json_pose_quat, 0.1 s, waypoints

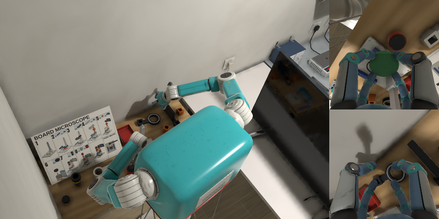R 535 -285 913, 51 0 -86, -85 15 -50, 42, tips 0 -28 123, 27 0 123, 0 28 123, -28 0 123. L 307 32 877, 2 -4 -100, 21 98 -3, 49, tips 0 31 123, 31 0 123, 0 -31 123, -31 0 123. Base. Camera -352 557 2414, 43 -44 -79, -64 -77 8
{"right": {"position": [0.535, -0.285, 0.913], "rotation": [0.201, -0.631, 0.730, -0.172], "gripper": 0.042, "thumb": [0.000, -0.028, 0.123], "index": [0.027, 0.000, 0.123], "middle": [0.000, 0.028, 0.123], "ring": [-0.028, 0.000, 0.123]}, "left": {"position": [0.307, 0.032, 0.877], "rotation": [0.013, 0.106, 0.994, -0.018], "gripper": 0.049, "thumb": [0.000, 0.031, 0.123], "index": [0.031, 0.000, 0.123], "middle": [0.000, -0.031, 0.123], "ring": [-0.031, 0.000, 0.123]}, "base": [0.000, 0.000, 0.000]}

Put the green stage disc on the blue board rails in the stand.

{"right": {"position": [0.535, -0.285, 0.912], "rotation": [0.198, -0.634, 0.728, -0.173], "gripper": 0.043, "index": [0.028, 0.000, 0.123], "ring": [-0.029, 0.000, 0.123]}, "left": {"position": [0.311, 0.003, 0.862], "rotation": [0.010, 0.184, 0.983, -0.015], "gripper": 0.035, "thumb": [0.000, 0.020, 0.119], "index": [0.014, 0.000, 0.117], "middle": [0.000, -0.014, 0.117], "ring": [-0.014, 0.000, 0.117]}, "base": [-0.001, 0.000, 0.000]}
